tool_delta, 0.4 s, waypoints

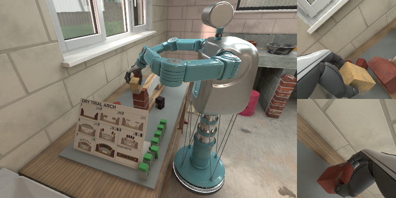R -122 526 1415, 13 97 21, -85 0 53, 50, tips 15 13 125, 21 78 126, 4 78 126. L -94 385 874, 3 100 8, 95 -1 -32, 50, tips 15 -13 124, 22 -78 125, 4 -79 126. Base. Camera 709, -1 50 86, 100 2 0

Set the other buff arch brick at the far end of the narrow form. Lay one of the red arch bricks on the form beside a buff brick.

R500500498500500500485t501530493i499482496m500487497 L585491482500515501485t503470493i499520496m500512497
